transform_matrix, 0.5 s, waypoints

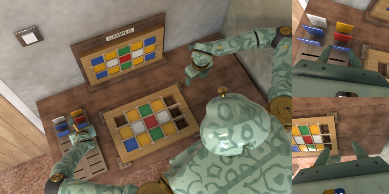R 395 -216 225, 0 1 -100, 0 -100 -1, 72. L 544 314 56, 63 -11 -77, -16 -99 0, 55. Base. Camera -21 288 1384, 36 -21 -91, -55 -84 -2
right matrix: 1.000 -0.002 0.002 0.395 -0.002 -1.000 0.006 -0.216 0.002 -0.006 -1.000 0.225; gripper: 0.072
left matrix: 0.757 -0.164 0.632 0.544 -0.125 -0.986 -0.107 0.314 0.641 0.002 -0.768 0.056; gripper: 0.055
base: 0.000 0.000 0.000

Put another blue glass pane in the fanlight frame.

right matrix: 1.000 -0.002 0.003 0.395 -0.002 -1.000 0.006 -0.216 0.003 -0.006 -1.000 0.225
left matrix: 0.809 -0.083 0.582 0.538 -0.029 -0.994 -0.101 0.289 0.587 0.065 -0.807 0.121; gripper: 0.045
